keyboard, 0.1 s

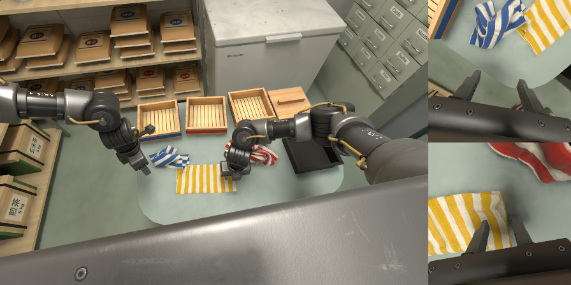R 77 794 282, -3 100 -1, 100 3 9, 41. L -258 658 283, 0 100 0, 58 0 -82, 70. Camera 808, 0 87 49, 100 0 0

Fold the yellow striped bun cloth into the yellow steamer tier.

R> f1
